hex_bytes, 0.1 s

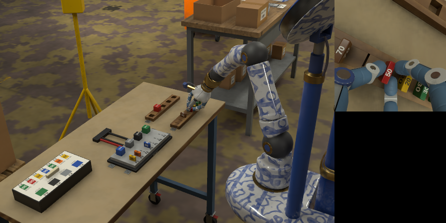R 77 986 1728, -47 83 29, 53 0 85, 14, tips 0 -15 147, 13 8 147, -12 8 146. Base. Camera 1023, -2 50 86, 100 3 0

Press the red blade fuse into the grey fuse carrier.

800800800800800800ECA80080080082081C7F8800800800800800800
